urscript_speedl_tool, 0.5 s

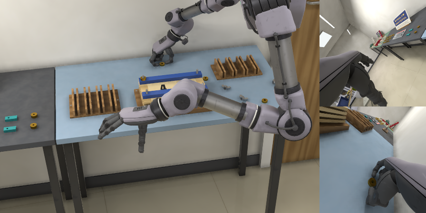R -28 1267 2059, -1 100 0, -98 -1 -18, 17, tips 15 24 108, 23 68 109, 5 44 74, -11 40 66, -27 37 59. L -134 954 1149, -41 89 -22, 90 36 -23, 96, tips 15 12 123, 26 -105 124, 5 -106 125, -16 -106 122, -40 -102 103. Base. Camera 1264, -2 59 81, 100 3 0

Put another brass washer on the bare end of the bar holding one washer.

speedl(in_tool([0.000, -0.001, 0.002, 0.00, 0.00, 0.00]), a=5) # right
rq_move(231) # right
set_thumb([0.000, 0.010, 0.000]) # right
set_index([0.000, -0.013, 0.000]) # right
set_middle([0.000, 0.000, 0.000]) # right
set_ring([0.000, 0.000, 0.000]) # right
set_little([0.000, 0.000, 0.000]) # right
speedl(in_tool([0.000, 0.000, 0.000, 0.00, 0.00, 0.00]), a=5) # left
rq_move(0) # left
set_thumb([0.000, 0.000, 0.000]) # left
set_index([0.000, 0.000, 0.000]) # left
set_middle([0.000, 0.000, 0.000]) # left
set_ring([0.000, 0.000, 0.000]) # left
set_little([0.000, 0.000, 0.000]) # left
set_base([0.000, 0.000, 0.000])
